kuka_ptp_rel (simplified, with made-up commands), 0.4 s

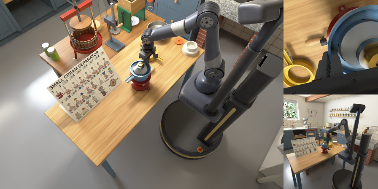R joints -24 28 92 1 59 24, 442 176 174, 0 1 -100, -1 100 1, 5. Torso joints 481. Base. Camera -66 838 1155, 33 -39 -86, -76 -65 1

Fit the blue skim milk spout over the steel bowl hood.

PTP_REL {A1 -0.02, A2 0.24, A3 0.09, A4 -0.06, A5 -0.29, A6 0.03}
GRIP(19.7)
